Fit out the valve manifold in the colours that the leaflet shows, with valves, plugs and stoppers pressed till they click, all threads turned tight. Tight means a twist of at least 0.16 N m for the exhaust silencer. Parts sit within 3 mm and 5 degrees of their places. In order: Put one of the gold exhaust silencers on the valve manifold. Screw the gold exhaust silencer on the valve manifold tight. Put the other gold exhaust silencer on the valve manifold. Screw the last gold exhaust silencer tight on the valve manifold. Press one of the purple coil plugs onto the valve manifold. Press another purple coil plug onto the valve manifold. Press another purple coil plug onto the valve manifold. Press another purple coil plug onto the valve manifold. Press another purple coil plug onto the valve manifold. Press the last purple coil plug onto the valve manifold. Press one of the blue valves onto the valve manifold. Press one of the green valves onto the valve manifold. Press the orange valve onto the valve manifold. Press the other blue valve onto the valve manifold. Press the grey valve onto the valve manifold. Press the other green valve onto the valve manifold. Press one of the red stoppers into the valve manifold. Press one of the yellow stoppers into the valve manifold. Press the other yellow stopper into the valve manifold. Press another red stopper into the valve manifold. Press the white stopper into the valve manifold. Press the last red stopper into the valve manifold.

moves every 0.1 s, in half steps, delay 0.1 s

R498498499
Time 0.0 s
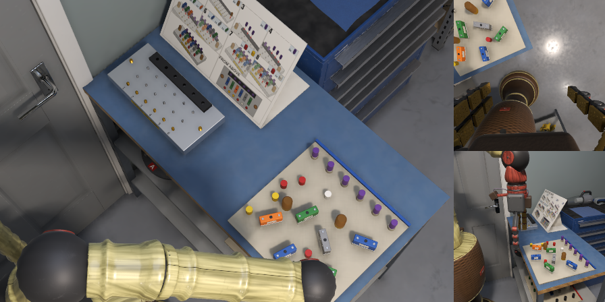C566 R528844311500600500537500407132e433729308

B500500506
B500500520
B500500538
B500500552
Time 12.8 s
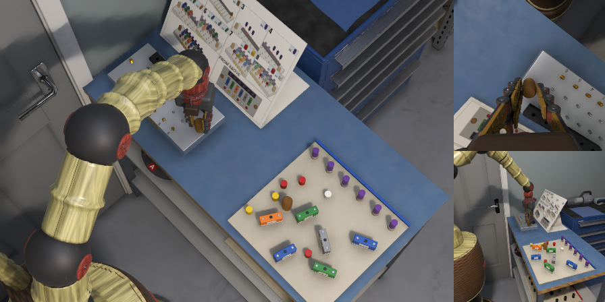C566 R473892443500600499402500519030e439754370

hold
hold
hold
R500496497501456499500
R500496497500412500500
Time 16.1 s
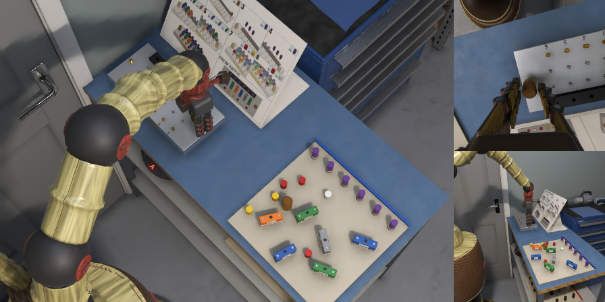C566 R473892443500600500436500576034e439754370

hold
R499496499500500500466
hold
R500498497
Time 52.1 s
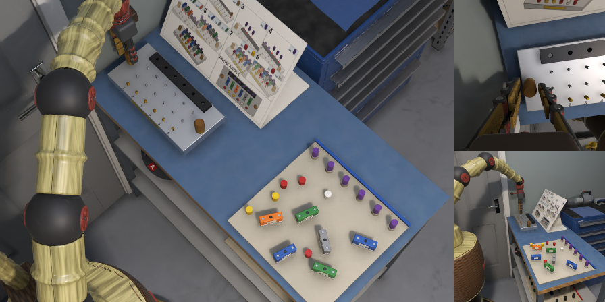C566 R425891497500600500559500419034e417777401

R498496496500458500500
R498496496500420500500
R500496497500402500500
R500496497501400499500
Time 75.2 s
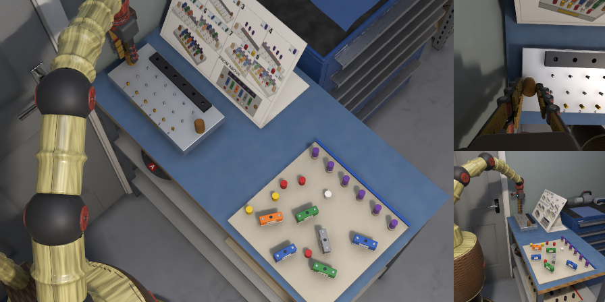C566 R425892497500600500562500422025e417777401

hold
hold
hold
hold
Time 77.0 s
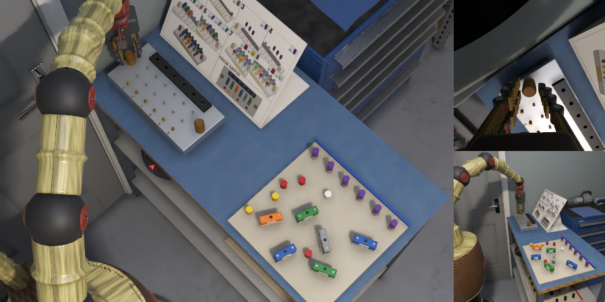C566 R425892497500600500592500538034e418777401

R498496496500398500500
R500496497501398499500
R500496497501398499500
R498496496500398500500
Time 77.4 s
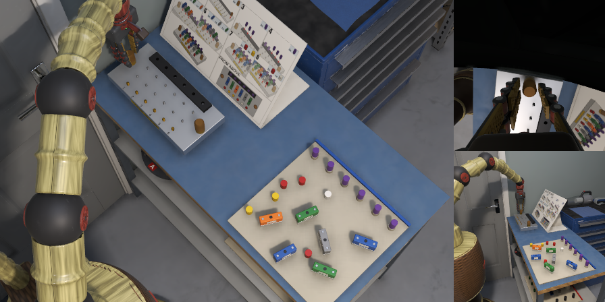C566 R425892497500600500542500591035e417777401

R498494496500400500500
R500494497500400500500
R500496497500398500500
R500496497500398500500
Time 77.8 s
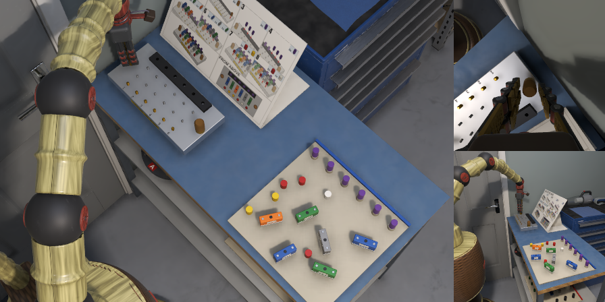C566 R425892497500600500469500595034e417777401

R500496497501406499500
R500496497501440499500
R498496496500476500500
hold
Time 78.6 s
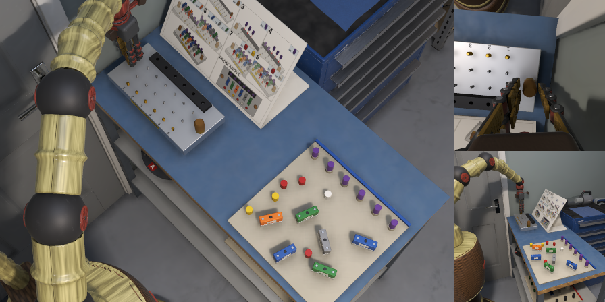C566 R425892497500600499424501565035e417777401

hold
hold
hold
hold
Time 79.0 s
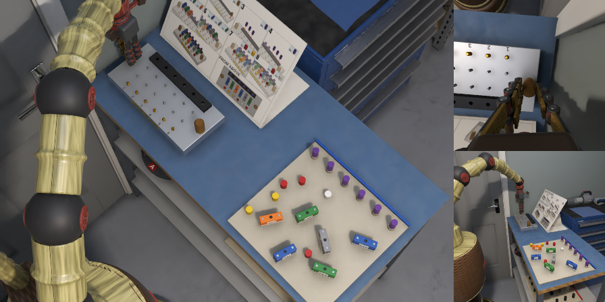C566 R425892497500600500424500565026e417777401

hold
hold
R501496496500542500500
R501496496500582500500
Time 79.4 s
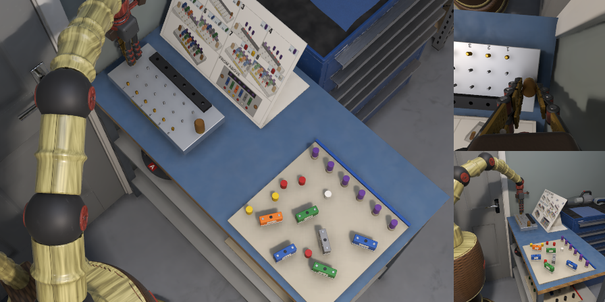C566 R425892497500600500426500567025e417777401

R501496496500600500500
R501496496500602500500
R501496496500602500500
R500496494500602500500
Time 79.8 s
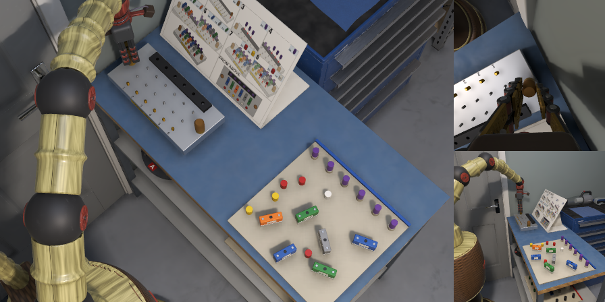C566 R425892497500600499489501599025e417777401

R498496496500602500500
R498496496500602500500
R498496496501602499500
R501496496501602499500
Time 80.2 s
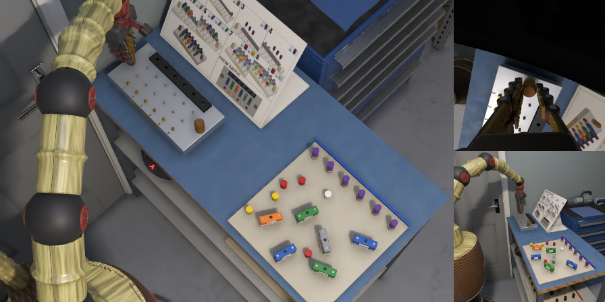C566 R425892497500600499560500580025e417777401

R501496496500602500500
R500496497500602500500
R500496497501602499500
R498496496501602499500
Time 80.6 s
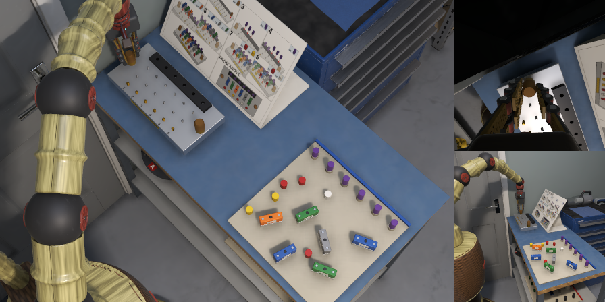C566 R425892497500600499598500518025e417777401

R500496497501602499500
R500496497500602500500
R500496497500604500500
R500496497501598499500
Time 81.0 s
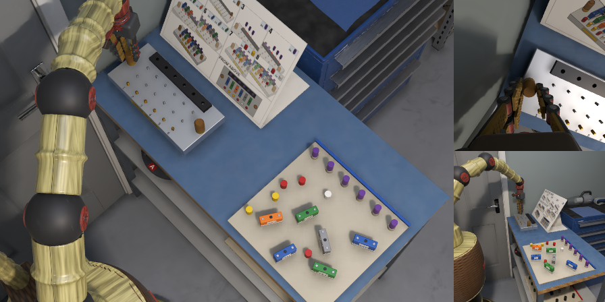C566 R425892497500600499589500455026e417777401

R498496496501562499500
R500496497
R500496497501506501500
hold
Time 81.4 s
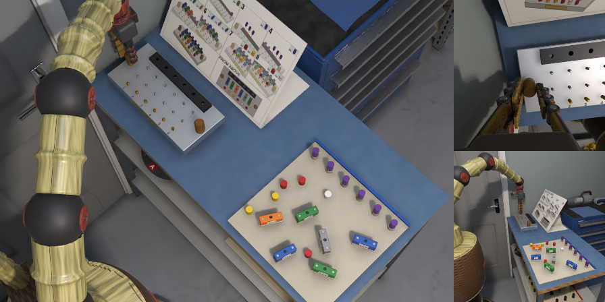C566 R425892497500600500560500420025e417777401

hold
R500496497500500500510
R500496497500500500509
hold
hold
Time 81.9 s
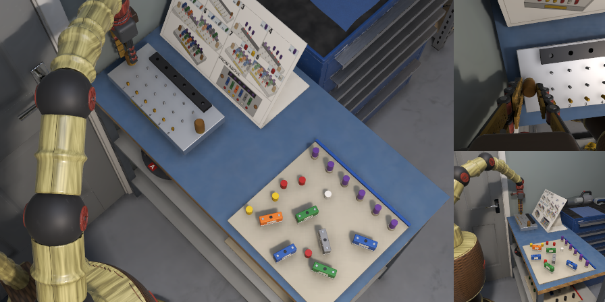C566 R425892497500600500560500420027e417777401

hold
hold
hold
hold
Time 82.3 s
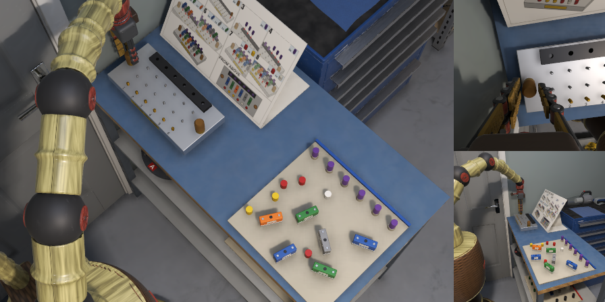C566 R425892497500600500560500420034e417777401

R498496496500456500500
R498496496500410500500
R500496497500392500500
R500494497500390500500
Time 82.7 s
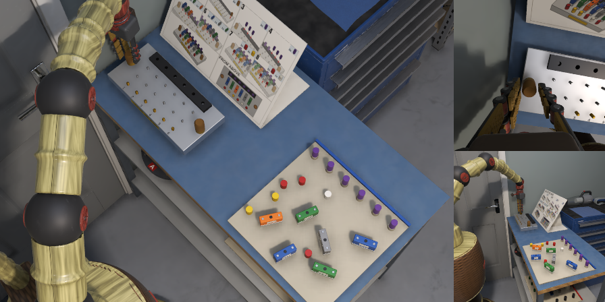C566 R425892497500600500592500460034e417777401

R500494497500390500500
R500496497500398500500
R500496497500434500500
hold
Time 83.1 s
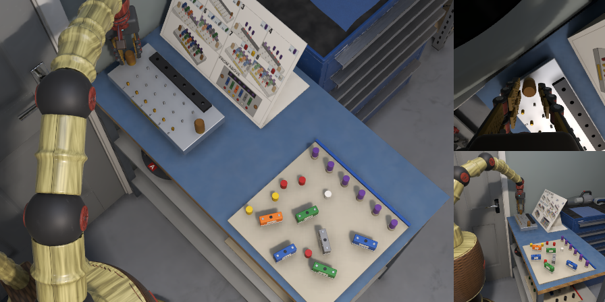C566 R425892497500600499596500527034e417777401

hold
R498496496501500499466
hold
hold
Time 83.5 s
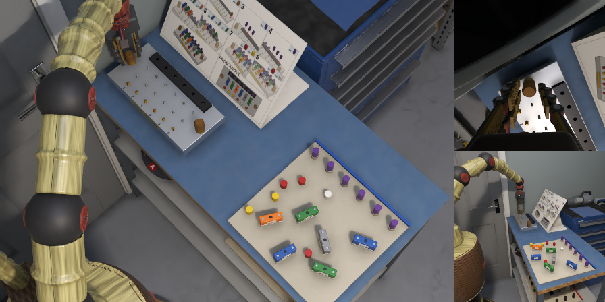C566 R425892497501600500596500528034e417777401

hold
hold
hold
hold
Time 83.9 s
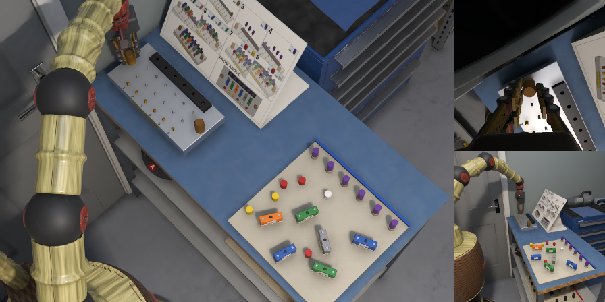C566 R425892497501600500596499528026e417777401

hold
hold
hold
R500496497501546501500
R500496497501592501500
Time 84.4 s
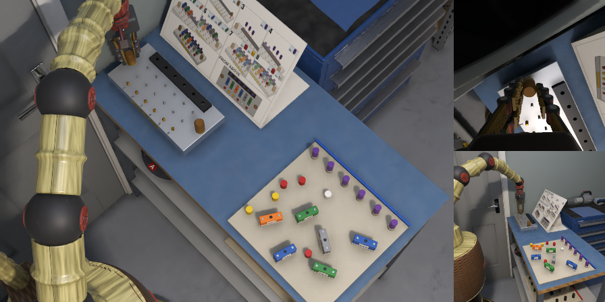C566 R425892497501600500597499526026e417777401

R500496497500612500500
R500496497500612500500
R498496496500612500500
R500496497501606501500
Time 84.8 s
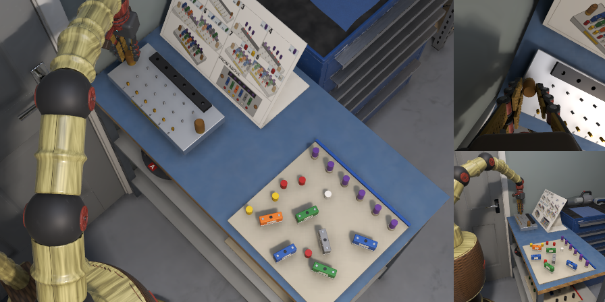C566 R425892497501600500591499458026e417777401

R500496497501568499500
R500496497501528499500
hold
hold
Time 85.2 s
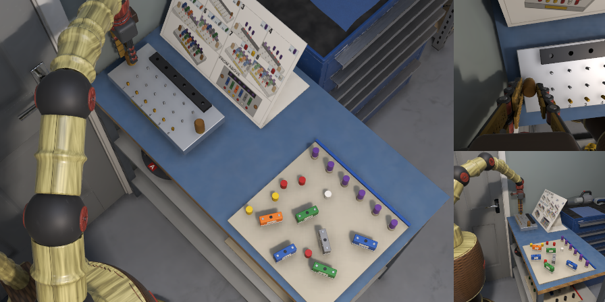C566 R425892497500600500560500420025e417777401

R500496497500502500510
R500496497500502500509
hold
hold
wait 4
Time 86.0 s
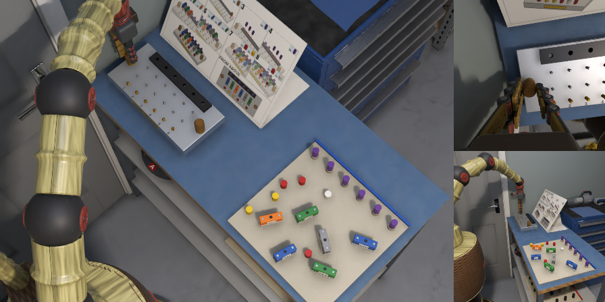C566 R425892497500600500560500420026e417777401

hold
hold
hold
hold
R498478496
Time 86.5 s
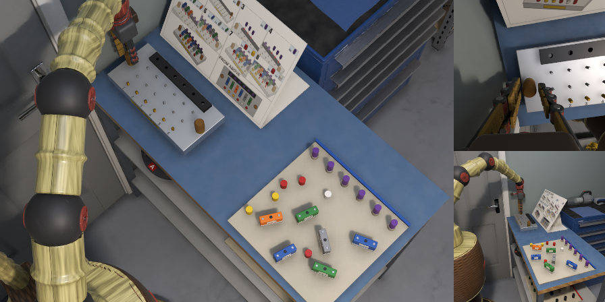C566 R425892497500600500559500419034e417777401

R501458493
R515438484
R533436471500500500495
R555450453
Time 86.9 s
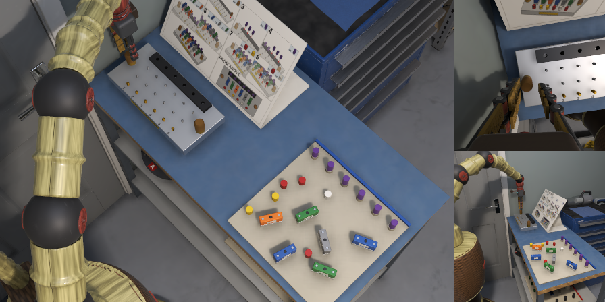C566 R429882494501600500559500419034e419770396

R572474439
R582494431
R585500431
R583502433
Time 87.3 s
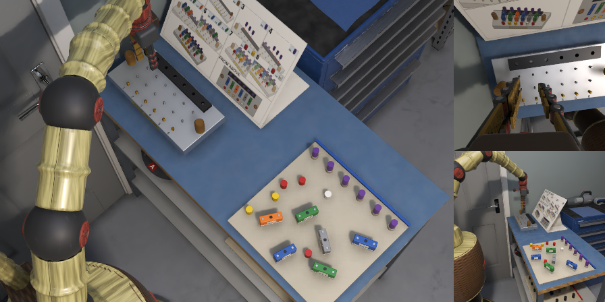C566 R445879481500600501559501419034e426762387

R583502433
R582502431499498499500
R583502430
R585502431
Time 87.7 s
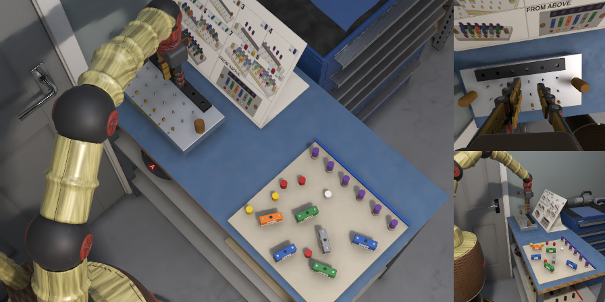C566 R461880469500600500560500420029e432759382

R583502433
R582506431
R583506433
R586506436
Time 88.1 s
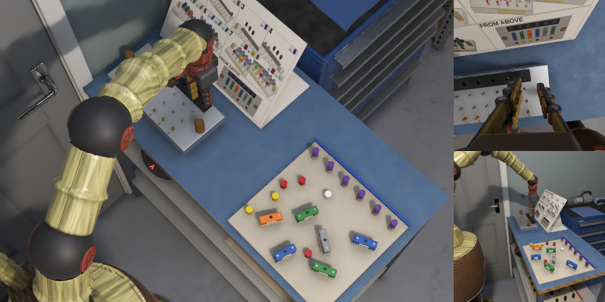C566 R479882455500600500560500420029e440756375

R589504438
R589506441
R591506445
R592508450
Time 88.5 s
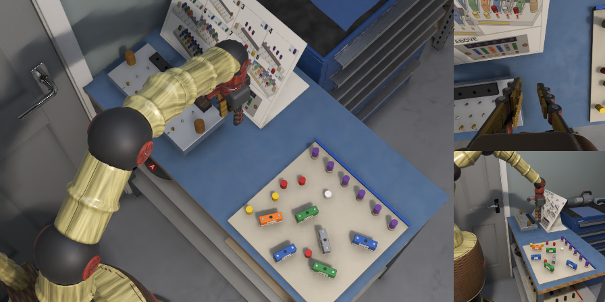C566 R500884442500600500560500420029e451756368

R596508454
R598508458
R599506459
R599508462
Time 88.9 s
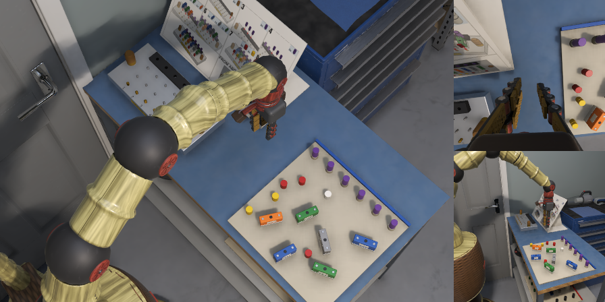C566 R521887433499600500560500420029e462760366

R598508466
R590510469
R581510472
R565508479
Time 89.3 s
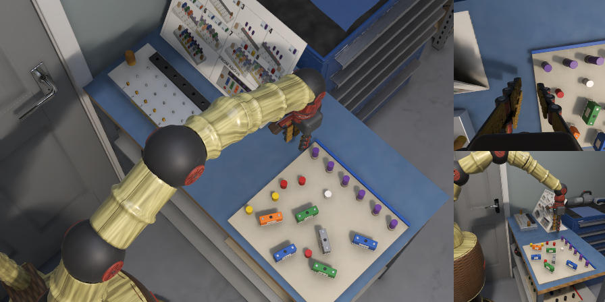C566 R541889427499600500560500420029e473767365

R548506482
R529502487
R518498492
hold
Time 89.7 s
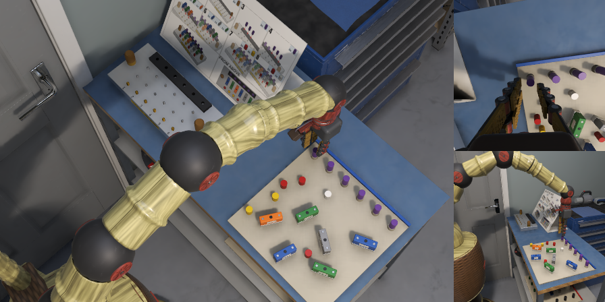C566 R549891424500600500560500420029e477771365

hold
R500496497
R500496497500498500500
hold
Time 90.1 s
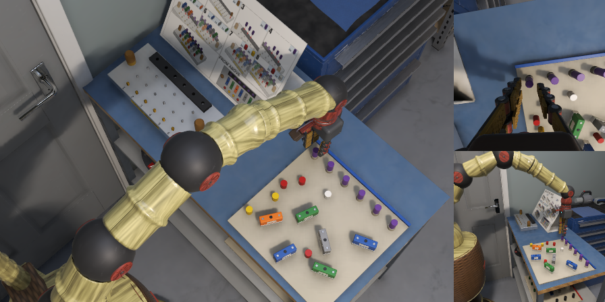C566 R549891425500600500560500420029e477771365

hold
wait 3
R499496499
hold
hold
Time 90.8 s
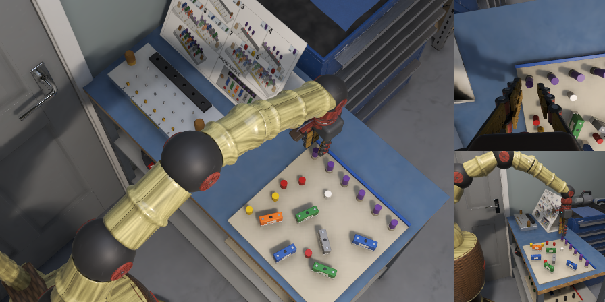C566 R549891425500600500561500420029e477771365

hold
R500514497
R500530497
R500532497
R500518497
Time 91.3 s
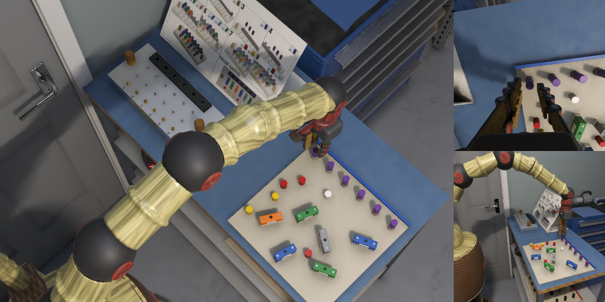C566 R549894425500600500561500420029e478773366

R500510497
R498508496
hold
hold
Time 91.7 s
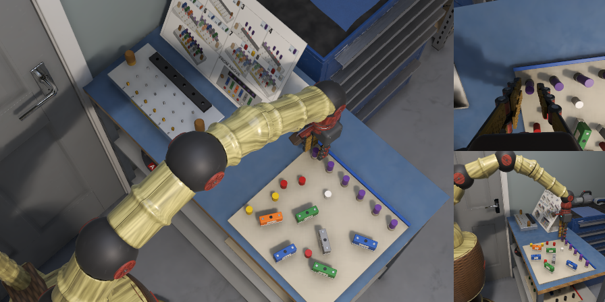C566 R549898425500600500560500420029e479775366

R500496497500500500471
hold
hold
hold
hold
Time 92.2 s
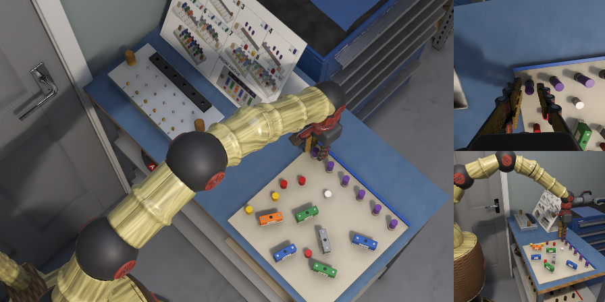C566 R549899425500600500560500420026e479775366

hold
hold
hold
hold
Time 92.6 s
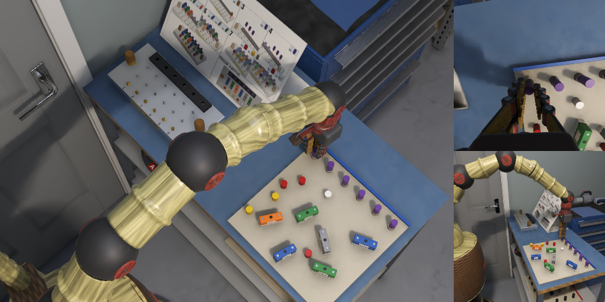C566 R549899425500600500560500420015e479775366

hold
hold
hold
R499478499
R497456497
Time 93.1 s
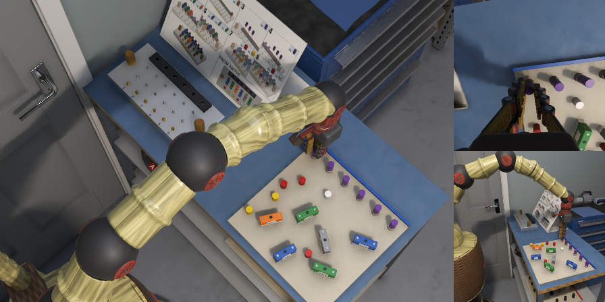C566 R549898425500600499560500420015e479774366

R496430499
R483420500
R455426512
R426448523
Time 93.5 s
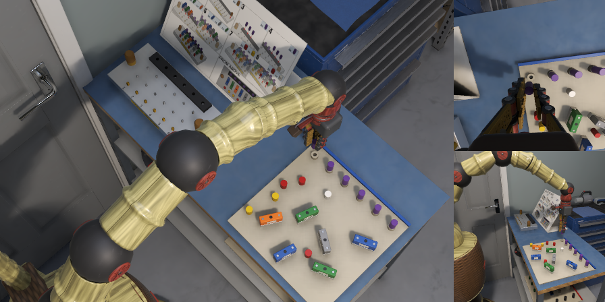C566 R545883426500600500560500420015e473766364

R406470532500498500500
R401486538
R402494542500498503500
R406496546500498503500
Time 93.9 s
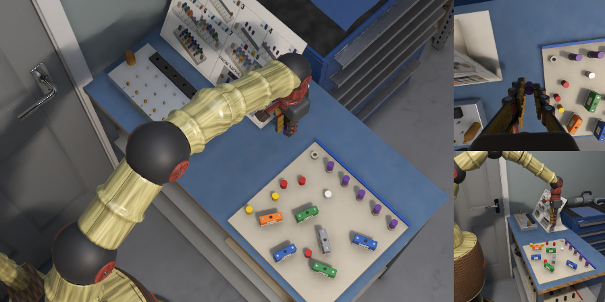C566 R527879433501600500561499421015e464760364

R408496550
R407496555501498501500
R410496557501496501500
R412496560
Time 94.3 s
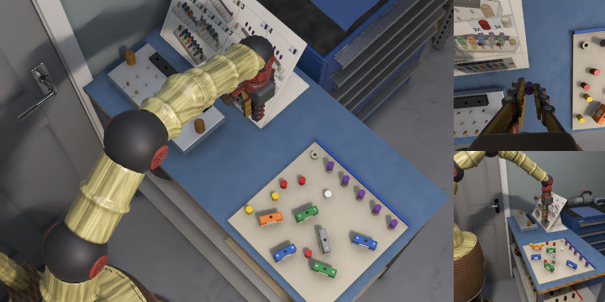C566 R505879446501600500563499422015e452758370

R415498563501498501500
R415498566501498501500
R415498566
R417498564501498501500
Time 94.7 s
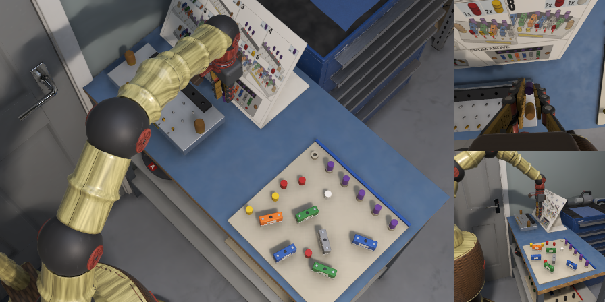C566 R487879461500600500564499423015e445760378

R417500564
R417500564501498501500
R415502563500496500500
R415500566
